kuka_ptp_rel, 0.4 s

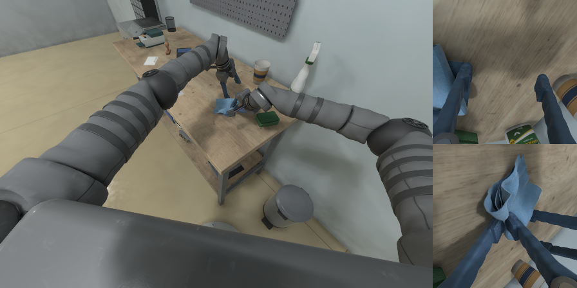R joints 76 27 -88 96 -151 62 -82, 664 14 934, 59 38 -72, 35 68 65, 2. L joints 83 1 -77 25 -117 79 65, 791 37 939, 28 -30 -91, 86 -35 38, 105. Camera 91 12 1416, 57 9 -82, 16 -99 0

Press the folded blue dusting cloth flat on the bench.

R: PTP_REL {A1 1.00, A2 -2.17, A3 -1.17, A4 2.16, A5 -8.86, A6 10.02, A7 9.82}
R: GRIP(0.0)
